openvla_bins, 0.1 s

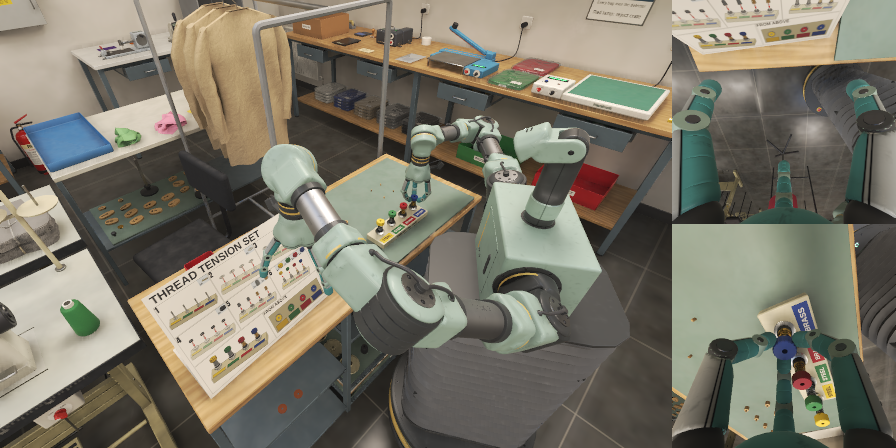R 290 -100 1277, 2 75 66, -15 65 -74, 22, tips 0 -19 145, 17 9 146, -16 9 146. L -69 88 723, 3 75 66, 33 -63 71, 142, tips 0 82 147, 71 -41 147, -71 -41 147. Base. Camera 1664, -3 -75 -66

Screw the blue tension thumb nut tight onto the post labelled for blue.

128 128 128 129 160 156 12 128 128 128 128 128 128 128 128 128 128 128 128 128 128 128 255 128 128 128 128 128 128 128 128 128 128 128 128
